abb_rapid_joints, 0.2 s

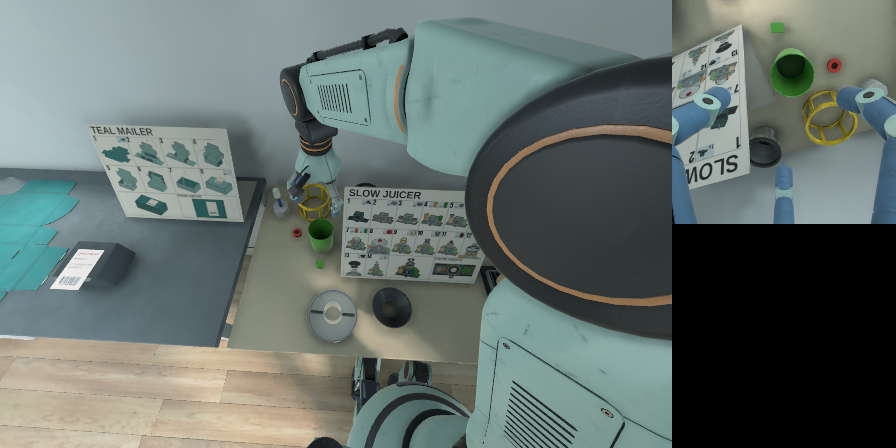R joints -43 20 87 -7 67 -3, 377 341 1030, 0 -1 -100, 66 75 -1, 98, tips 0 -57 146, 49 28 147, -49 28 147. Torso joints 228. Base. Camera 42 226 1462, 52 12 -85, 23 -97 0
MoveAbsJ [-42.7,20.0,86.5,-7.4,67.1,-3.3], vmax, fine, tool0;
g_MoveTo 97.5;
Set_thumb [0.0,-57.2,146.4];
Set_index [48.9,28.2,146.6];
Set_middle [-49.1,28.3,146.6];
Set_torso [228.2];
Set_base [0.0,0.0,0.0];

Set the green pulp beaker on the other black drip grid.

MoveAbsJ [-42.8,23.5,89.6,-8.2,60.2,0.0], vmax, fine, tool0;
Set_thumb [0.0,-57.3,146.4];
Set_index [49.1,28.4,146.5];
Set_middle [-49.4,28.6,146.6];
Set_base [0.0,-0.1,0.0];
